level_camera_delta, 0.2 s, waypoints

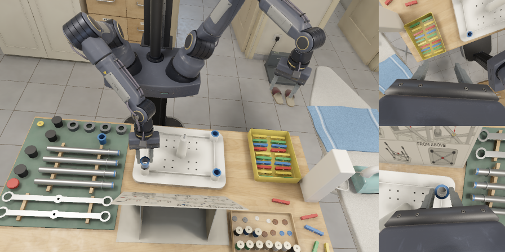R -57 935 538, 5 95 -31, -99 0 -15, 37. L 438 680 727, 0 100 0, -90 0 44, 66. Base. Camera 1061, 10 79 61, 99 -13 0

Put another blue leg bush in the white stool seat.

R498505501499500502485 L500500500500500500500 B500500500
